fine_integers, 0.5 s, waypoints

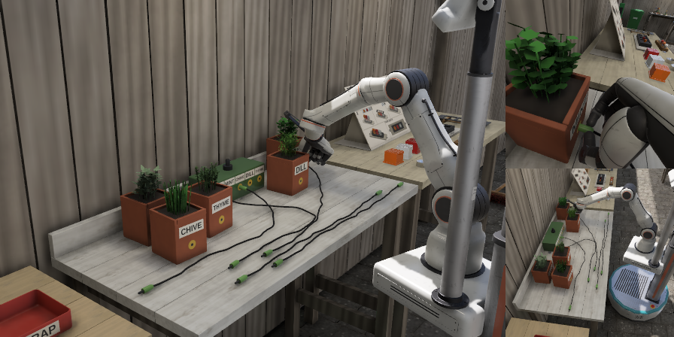R 816 -38 884, 43 15 -89, 31 -95 -1, 2, tips 22 48 154, 27 79 157, 9 64 90, -15 60 80, -31 59 72. Base. Camera -813 1206 1573, 80 -50 -33, -53 -85 0
81579,-3779,88396,-29388,-4614,-7045,190,2227,4831,15435,2654,7900,15710,899,6403,8951,-1452,5994,7974,-3120,5929,7192,0,0,0

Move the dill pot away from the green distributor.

81096,-3962,89729,-29387,-4619,-7053,2570,2331,3382,15478,2403,9729,15597,899,6323,10106,-1394,5643,8871,-3003,5658,8116,-2,-8,1
